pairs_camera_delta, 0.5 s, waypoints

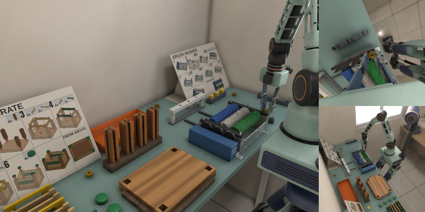R 483 8 1190, 1 89 46, 60 37 -72, 24. Base. Camera 654, 0 -89 -45

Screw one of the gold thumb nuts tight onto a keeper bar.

position x=+0 y=+0 z=+0 rotation rx=+0.8 ry=+53.7 rz=+28.1 grip=-6
